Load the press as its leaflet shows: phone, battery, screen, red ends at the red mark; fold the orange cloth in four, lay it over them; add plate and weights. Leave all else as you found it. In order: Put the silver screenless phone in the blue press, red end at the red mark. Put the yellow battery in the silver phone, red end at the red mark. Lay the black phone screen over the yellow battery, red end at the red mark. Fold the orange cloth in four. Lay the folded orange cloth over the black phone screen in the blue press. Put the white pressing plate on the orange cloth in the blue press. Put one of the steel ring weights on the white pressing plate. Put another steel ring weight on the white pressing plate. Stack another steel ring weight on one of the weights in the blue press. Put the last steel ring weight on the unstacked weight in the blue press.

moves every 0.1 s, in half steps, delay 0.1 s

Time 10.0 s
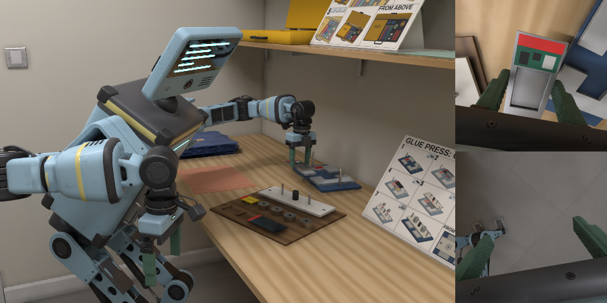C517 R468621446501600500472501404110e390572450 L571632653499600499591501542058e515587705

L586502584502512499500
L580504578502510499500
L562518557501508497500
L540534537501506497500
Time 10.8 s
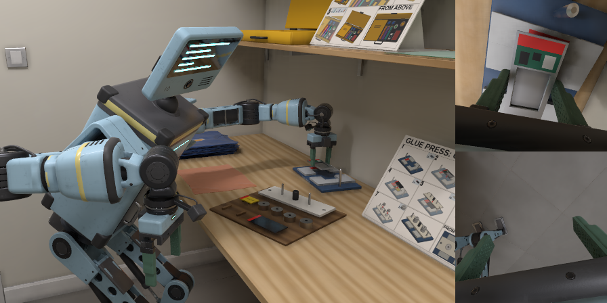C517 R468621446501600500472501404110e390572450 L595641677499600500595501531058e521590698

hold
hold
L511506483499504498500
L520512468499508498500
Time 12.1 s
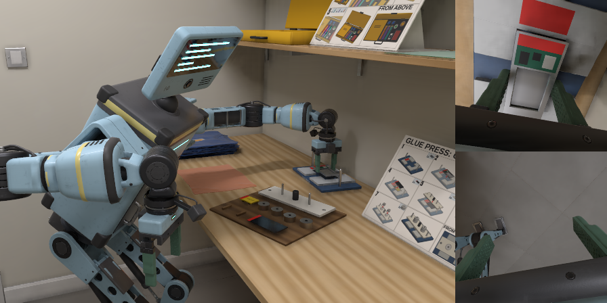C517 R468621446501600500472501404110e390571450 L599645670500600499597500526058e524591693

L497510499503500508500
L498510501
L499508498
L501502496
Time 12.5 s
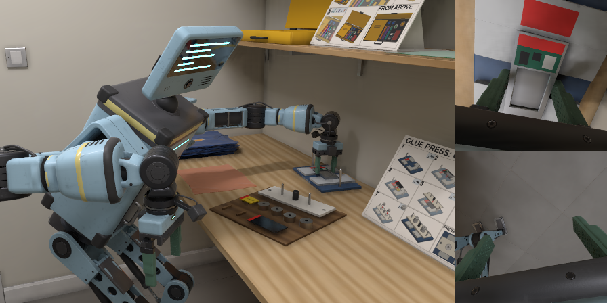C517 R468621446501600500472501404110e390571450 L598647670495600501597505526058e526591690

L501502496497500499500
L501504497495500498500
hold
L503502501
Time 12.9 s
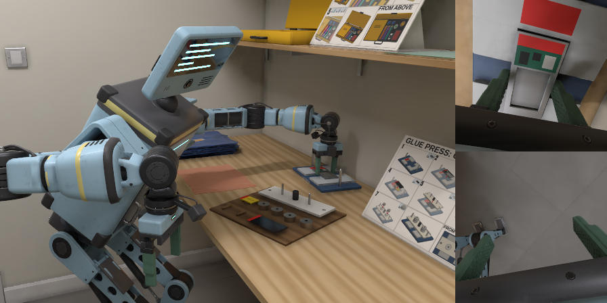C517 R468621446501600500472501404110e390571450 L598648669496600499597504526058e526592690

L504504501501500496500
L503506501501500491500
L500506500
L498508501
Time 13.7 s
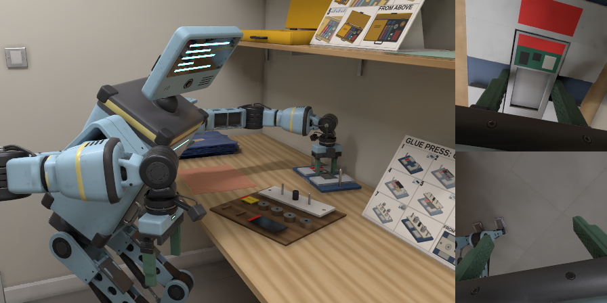C517 R468621446501600500472501404110e390571450 L599650669500600499597500526060e525593692

hold
hold
hold
L495474498
L486450490500498500487
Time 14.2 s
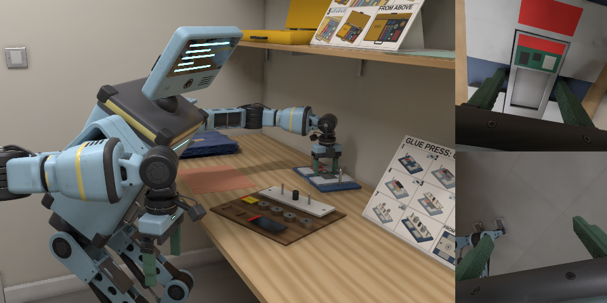C517 R468621446501600500472501404110e390571450 L599650669501600499597500526070e524593693

L456456464500492500500
L425480441501488502500
L407494426501484502500
L398496419501482502500
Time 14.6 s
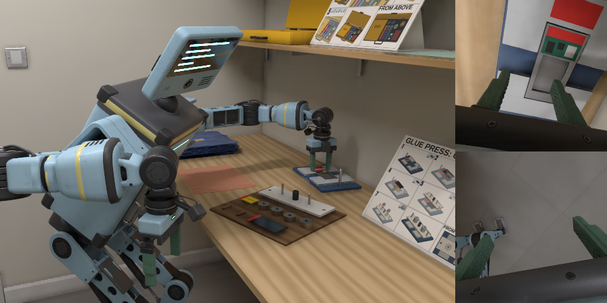C517 R468621446501600500472501404110e390571450 L590642662501600500595499530057e521590698

L392498415499482503500e479496524
L392498415499482503500e489494512
L392496415499482503500e497496503
L392498415499480503500
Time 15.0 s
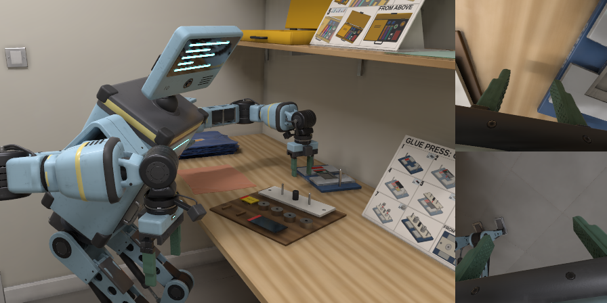C517 R468621446501600500472501404110e390571450 L568641645501600500591499543057e516590703

L392498415499480503500
L392498415501482502500
L392496415501482502500
L392498415499482503500e539496446
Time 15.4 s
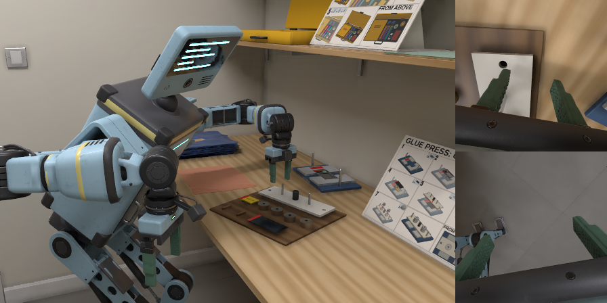C517 R468621446501600500472501404110e390571450 L545640627501600500584499555057e519590700

L401498422499484503500e540494439
L415496432499486503500e538496438
L433498447501488502500e533498442
L451500462501492502500
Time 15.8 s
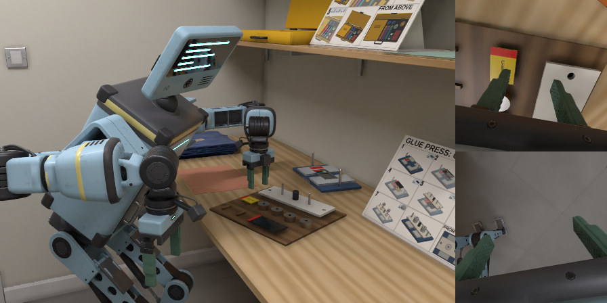C517 R468621446501600500472501404110e390571450 L524639611501600500577499564057e527589688

L472500480
hold
L499500498
hold
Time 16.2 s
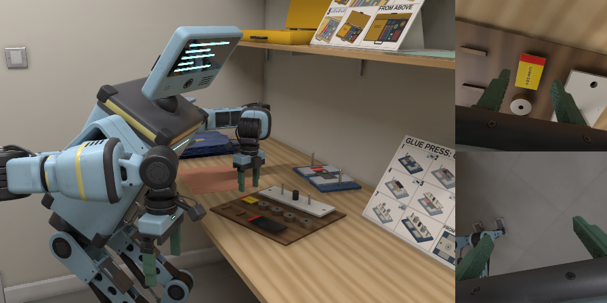C517 R468621446501600500472501404110e390571450 L517639606500600501574499567057e530589682

hold
hold
L501514497498498501500
L504530494498496501500
L505534496
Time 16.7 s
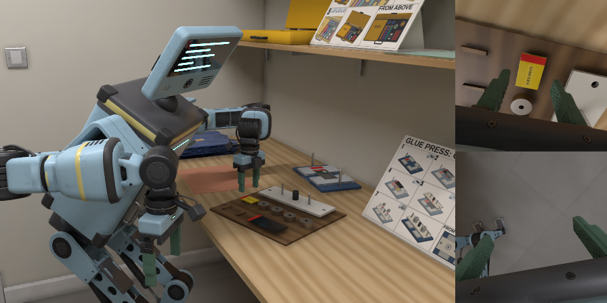C517 R468621446501600500472501404110e390571450 L517640606500600500574500567057e530590682

L503530497
L499526498
L498522501
L500512500
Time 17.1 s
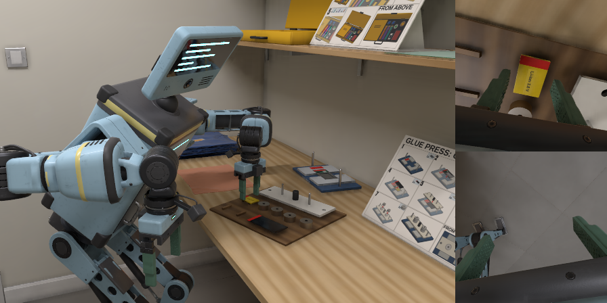C517 R468621446501600500472501404110e390571450 L518647605499600500573501568057e530594682

hold
hold
L500500500500498500475
hold
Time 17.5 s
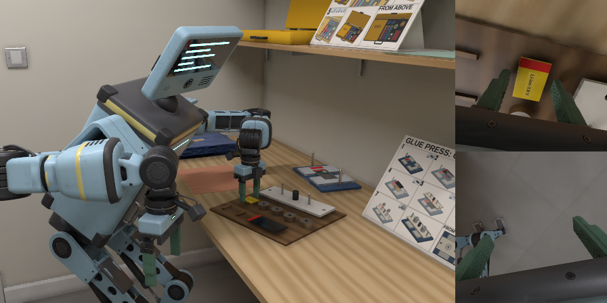C517 R468621446501600500472501404110e390571450 L518648605500600500573501568057e530595682

L500500500500500500500
hold
hold
hold
L500472500500500500490
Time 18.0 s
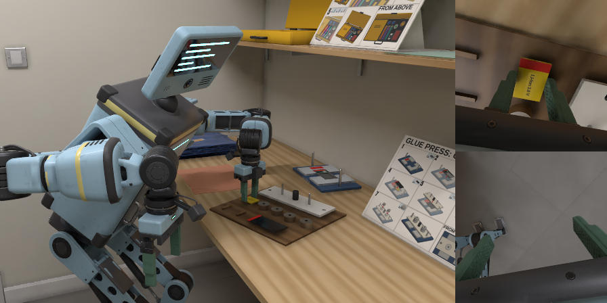C517 R468621446501600500472501404110e390571450 L518648605499600500573501569039e530595682

L500444500
L503426503e501454502
L511424509500502500500
L540446531500506500500
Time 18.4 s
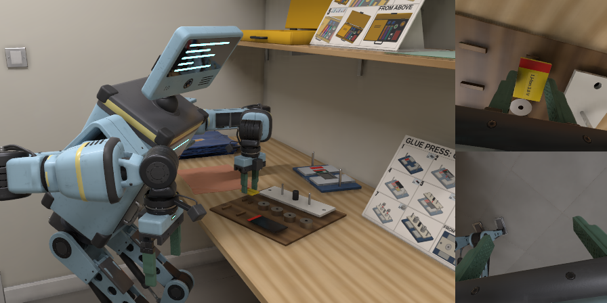C517 R468621446501600500472501404110e390571450 L518639605500600499573500569039e530589682

L571476554500512500500
L592498570500516500500
L598510574500518500500
L598516576500518500500
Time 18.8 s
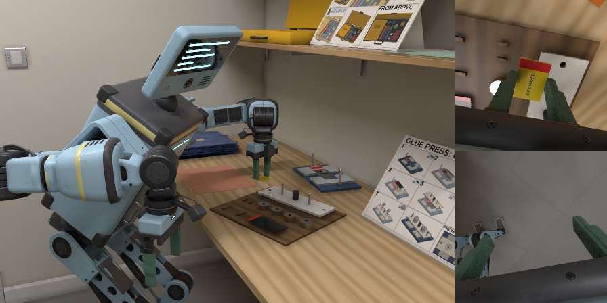C517 R468621446501600500472501404110e390571450 L531631615499600499578501563039e525587692

L598516576501516497500e473506537
L600516575501516497500e479500526
L600514575501518497500e485502518
L600516575499518498500e489504512
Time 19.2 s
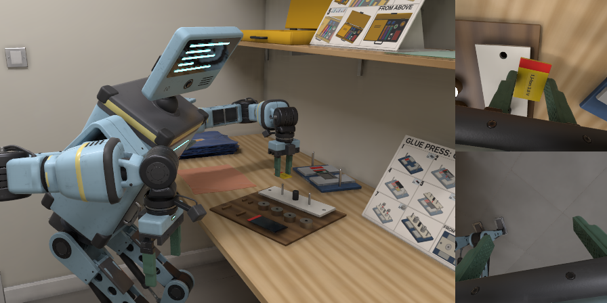C517 R468621446501600500472501404110e390572450 L552635631499600500585501552039e519588700

L600518575499518498500e500504500
L600516575501516497500
L600516575501516497500
L599516572501518497500
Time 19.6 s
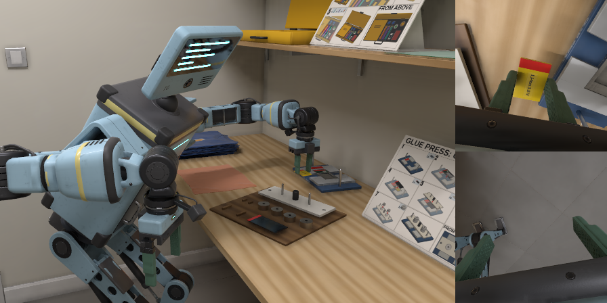C517 R468621446501600500472501404110e390571450 L571638645499600499591501542039e518589701

L594514569501516497500
L582512559501514497500
L565512547501512497500
L544514529503508497500
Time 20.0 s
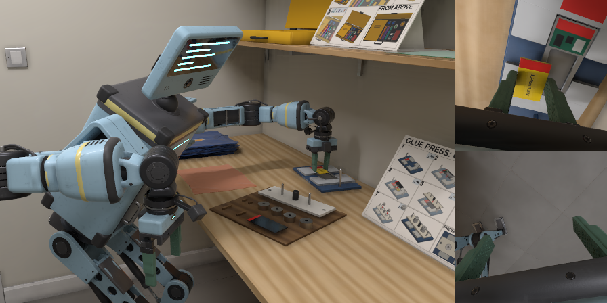C517 R468621446501600500472501404110e390571450 L593641662499600499595501530039e523590694

L524516515
L510512505
hold
L499500498500502500500
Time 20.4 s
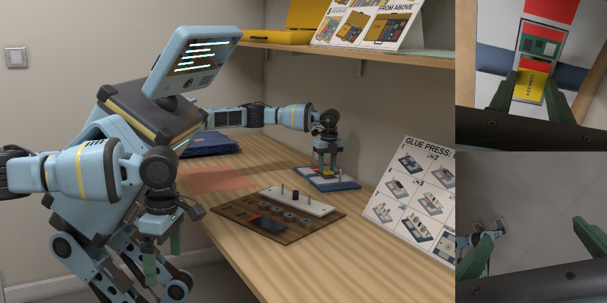C517 R468621446501600500472501404110e390571450 L599644667500600500596500527039e526591691

hold
hold
hold
L500504500505500502500
L501510502512500504500
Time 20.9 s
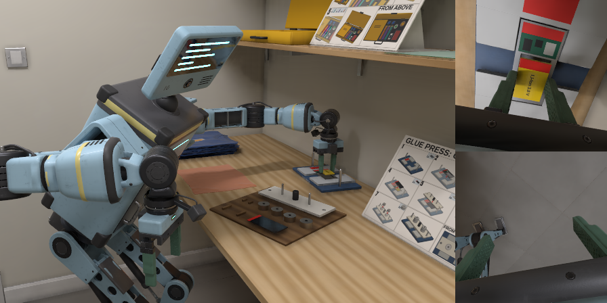C517 R468621446501600500472501404110e390571450 L599644667500600500597500526039e526591691

L502512499514500504500
L502510499
L500510500
L501508497
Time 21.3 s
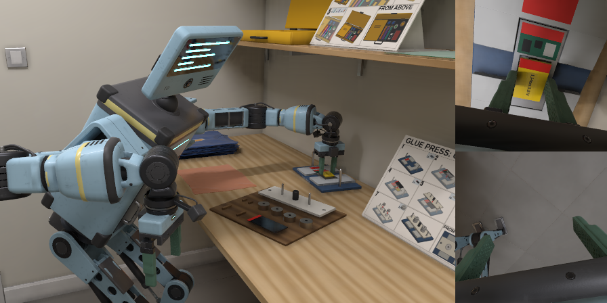C517 R468621446501600500472501404110e390571450 L600646667498600508597500526039e528591687

L502504493498500501500
L501502496491500499500
L499502498486500496500
hold
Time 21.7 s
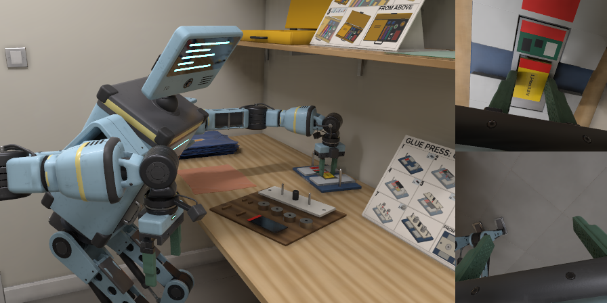C517 R468621446501600500472501404110e390571450 L600647666498600505597501526039e527592688

L500500500497500499515
L502500499500500500513
hold
hold
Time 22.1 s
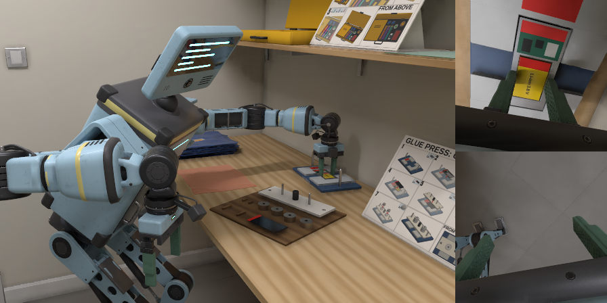C517 R468621446501600500472501404110e390571450 L600648666499600501597501526040e526593689

hold
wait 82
L500472500
L498444494
L485432476499498498500
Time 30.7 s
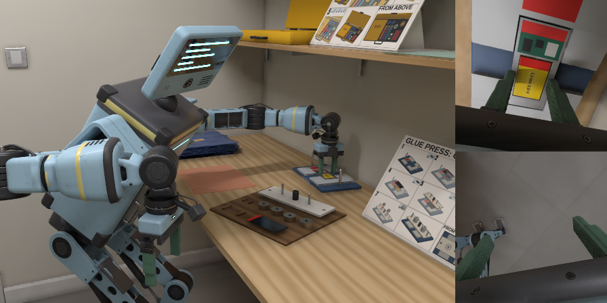C517 R468621446501600500472501404110e390571450 L600646666499600501597501526052e527592689

L468442450500494500523
L448466423500490500500e494482513
L435488398500488500500
L428500390498486501500
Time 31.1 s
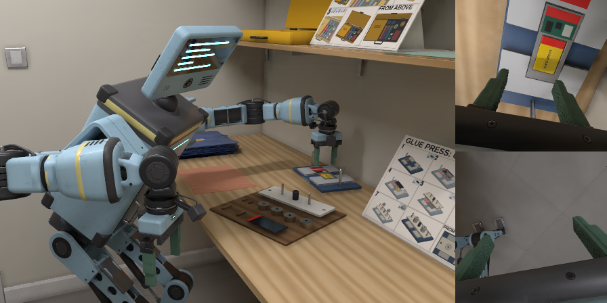C517 R468621446501600500472501404110e390571450 L593634656500600501595500530069e525587691

L427500386498486501500
L427502386499486503500
L427502386499486503500
L427502386498488501500
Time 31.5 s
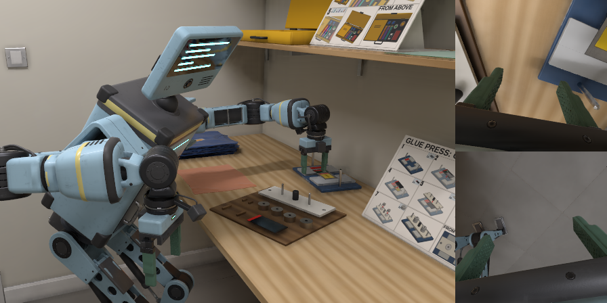C517 R468621446501600500472501404110e390571450 L578634632500600501592500539075e527588689

L427500386498488501500e525496449
L427500388498486501500e527494438
L427500388500486500500e527496431
L427502388501486502500e526500423
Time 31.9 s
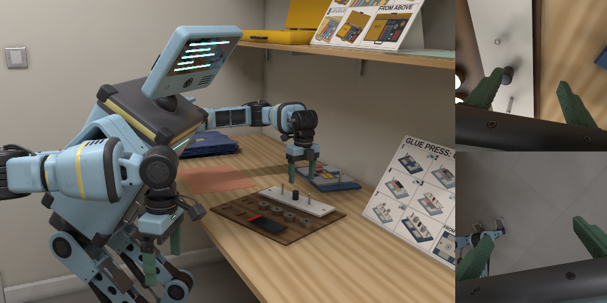C517 R468620446501600500472501404110e390571450 L562633608500600500588500548075e532587679

L427500388498486501500e524498416
L427498388498486501500
L427498388500488500500
L430498389500488500500
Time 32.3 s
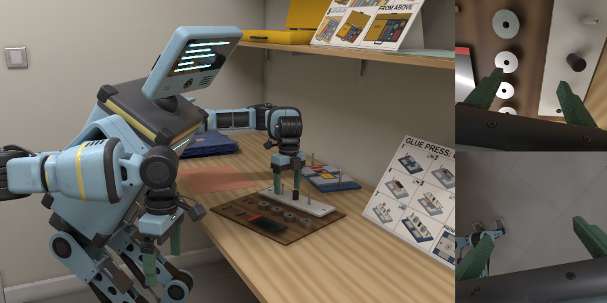C517 R468621446501600500472500404110e390571450 L546634584500600500582500557075e537587660

L432502395500488500500
L442510412498488501500
L458518434498492501500
L477528465
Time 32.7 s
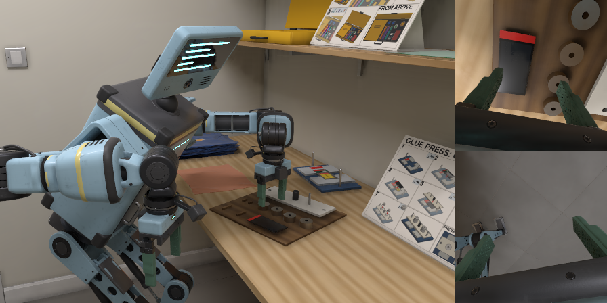C517 R468621446501600500472500404110e390571450 L533634564500600501577499563075e538587639

L492532488
L500522500
hold
hold
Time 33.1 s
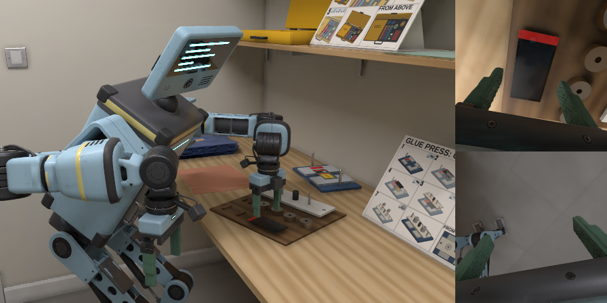C517 R468621446501600500472501404110e390571450 L529640557500600500576500565075e537590634

hold
L500514500499496498500
L500528500501492497500
L500534500502494499500
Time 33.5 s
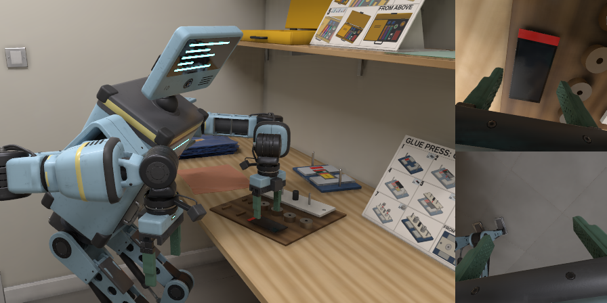C517 R468621446501600500472501404110e390571450 L529642557501600500574500567075e537591634

L500530500
L500526500500498500500
L500520500
hold
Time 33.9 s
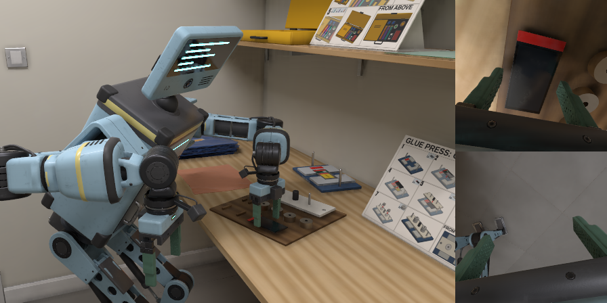C517 R468621446501600500472501404110e390571450 L529648557501600500573499569075e537594634

L500504500
hold
L500500500500500500475
hold
hold
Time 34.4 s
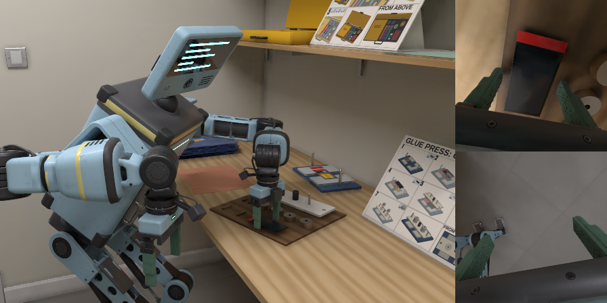C517 R468621446501600500472501404110e390571450 L529649557501600500573499569073e537595634

hold
hold
L500500500500500500491
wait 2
L500472500
L501440502
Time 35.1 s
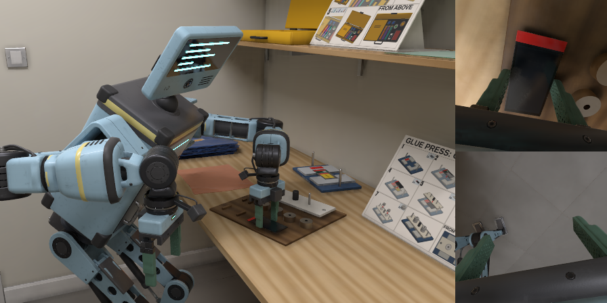C517 R468621446501600500472501404110e390571450 L529649557501600500573499569057e537595634

L504420505e503452508
L510422518
L532444550501506502500
L553474585501512502500
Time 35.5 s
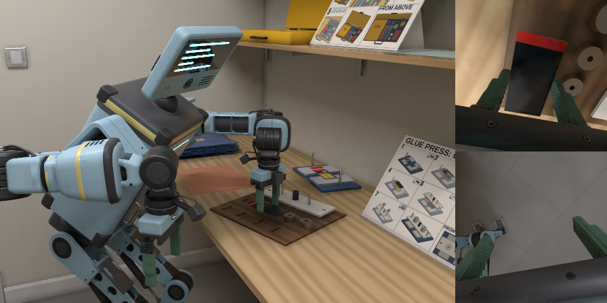C517 R468621446501600500472501404110e390571450 L530634559501600500573499569057e537586636

L566494606498514501500
L568504612500514500500
L568508612502514499500
L568506612502514499500
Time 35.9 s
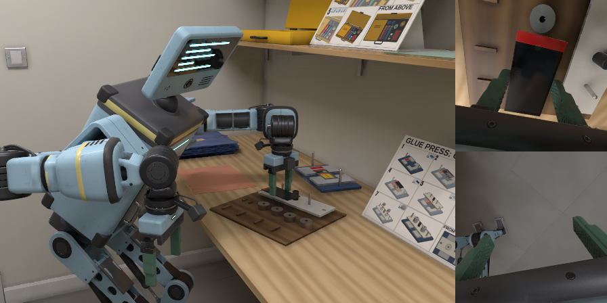C517 R468621446501600500472501404110e390571450 L543631580501600500579500561057e538586656

L571506613500514500500e476500595
L571506613500514500500
L568506612500514500500
L568506612500514500500
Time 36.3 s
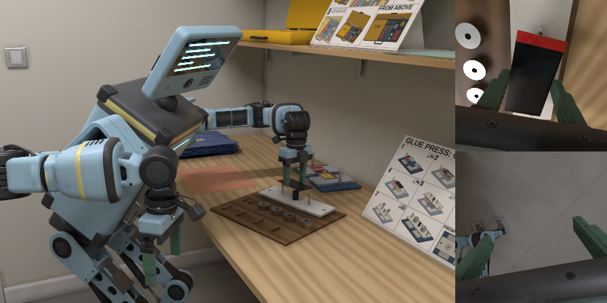C517 R468620446501600500472501404110e390571450 L558633604500600500585500553057e533587677

L571506613500514500500
L571506613502514499500
L568506612502514499500
L568506612500514500500e480496532
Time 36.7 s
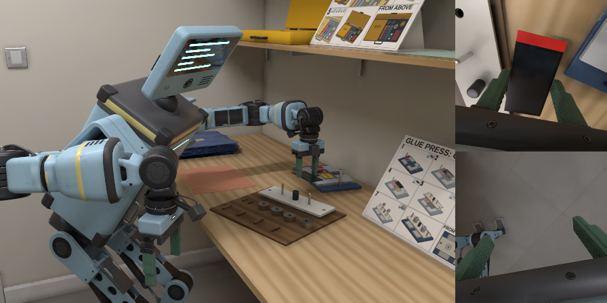C517 R468621446501600500472501404110e390571450 L573634628500600500590500543057e527589689

L569508614499514498500e485494524
L570506611501514497500
L567506608502512499500
L561508597502512499500
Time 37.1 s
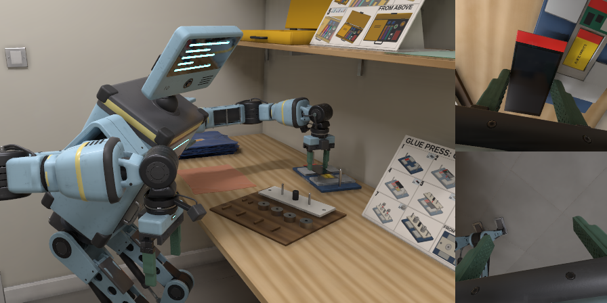C517 R468620446501600500472501404110e390571450 L588635652500600500594500534057e523588694

L547522575501510497500
L532534550501508497500
L517538524
L506534504
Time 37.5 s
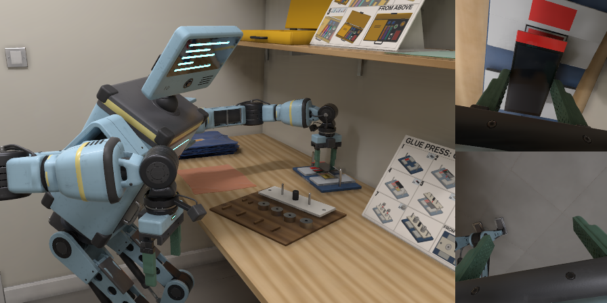C517 R468621446501600500472501404110e390571450 L598640669500600500596500527057e525590693

L499522498
L499508498
hold
hold
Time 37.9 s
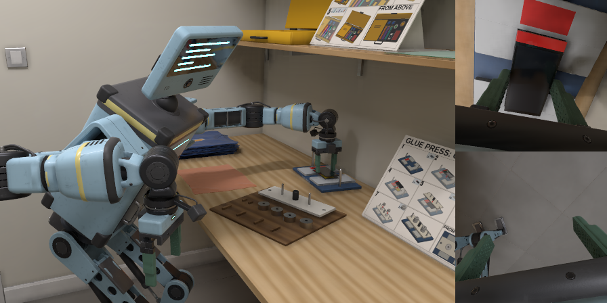C517 R468621446501600500472501404110e390571450 L599645670500600500596500527057e525591692

L500502500
L500506500497500499500
L499510498
L499512498
L500510500
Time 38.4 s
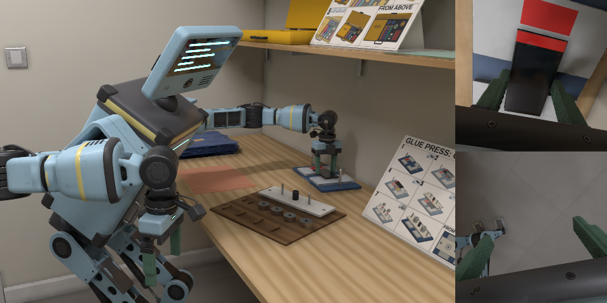C517 R468621446501600500472501404110e390571450 L599646669501600499596500526057e524592693

L500506500
L500502500500500500514
L500502500500500500513
hold
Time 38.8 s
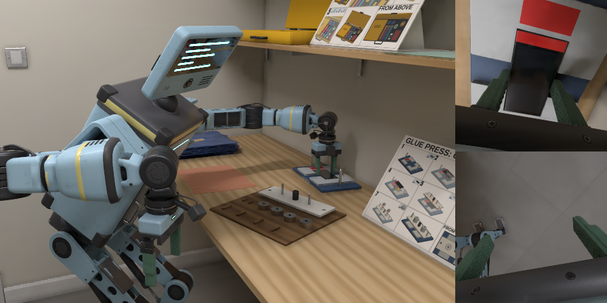C517 R468621446501600500472501404110e390571450 L599647669501600499596500526064e524593693

hold
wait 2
L499474496
L492450488500502500500
L469448460500510500500
